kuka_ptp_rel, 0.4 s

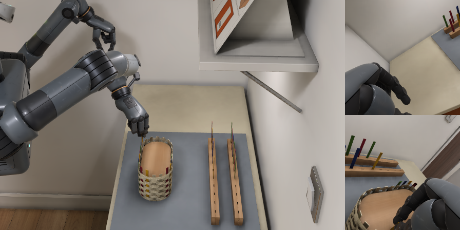R joints 121 13 -107 80 -81 94 -35, 470 73 152, 10 -5 -99, 44 -89 9, 0, tips 16 41 123, 24 51 125, 6 45 63, -14 43 56. L joints -12 57 51 133 75 -102 14, 384 470 281, 0 0 -100, -100 0 0, 5, tips 17 -32 124, 25 -61 125, 6 -44 75, -13 -40 67. Torso joints 592. Base. Camera 332 -1339 1134, 14 83 -54, 99 -17 0

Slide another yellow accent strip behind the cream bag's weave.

R: PTP_REL {A1 -1.63, A2 -1.44, A3 -0.98, A4 -0.57, A5 -0.87, A6 -1.22, A7 1.12}
R: SET_thumb({thumb_x -1.4, thumb_y -6.3, thumb_z 1.1})
R: SET_index({index_x 0.1, index_y 5.7, index_z 1.2})
L: GRIP(4.3)
